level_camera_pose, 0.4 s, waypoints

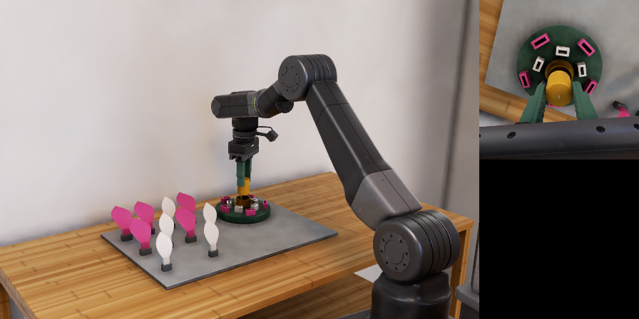R 20 513 1590, 0 100 0, -40 0 -92, 34. Base. Camera 1430, 0 27 96, 100 -1 0
R505628648500600500460500408034 B500500500

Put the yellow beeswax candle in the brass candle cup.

R505629647500600500460500408031
